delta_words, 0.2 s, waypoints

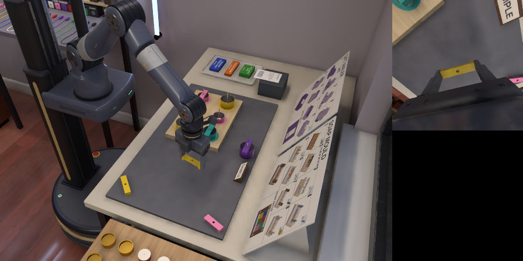R -12 890 836, 0 100 -1, 80 -1 -60, 77. Base. Camera 971, 0 67 74, 100 0 0

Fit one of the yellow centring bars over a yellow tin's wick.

R right 17 up 18 away 42 tipaway 1 cw 9 close 5 B500500500
